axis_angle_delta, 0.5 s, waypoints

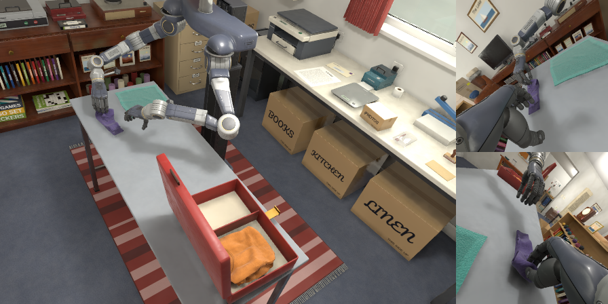R 496 -146 46, 6 21 -98, 24 94 22, 5, tips 15 40 123, 21 60 125, 4 60 125, -13 56 121, -28 58 109. L 413 84 101, 7 -23 -97, -29 92 -24, 59, tips 15 -10 124, 21 -84 125, 4 -84 125, -13 -85 122, -28 -87 109. Base. Camera 862 1267 1120, -49 -55 -68, -82 56 13

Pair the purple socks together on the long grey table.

right position: 0.0 1.0 0.6; rotation: -0.93 0.16 0.33 13.9; gripper: 0.0; thumb: 0.0 0.6 -0.2; index: 0.0 -0.5 -0.2; middle: 0.0 -0.2 -0.1; ring: 0.0 0.0 0.0; little: 0.0 0.0 0.0
left position: 0.0 0.0 0.0; gripper: 6.0; thumb: 0.0 0.0 0.0; index: 0.0 0.1 0.0; middle: 0.0 0.0 0.0; ring: 0.0 0.1 0.0; little: 0.0 0.0 0.0
base: 0.0 0.1 0.0
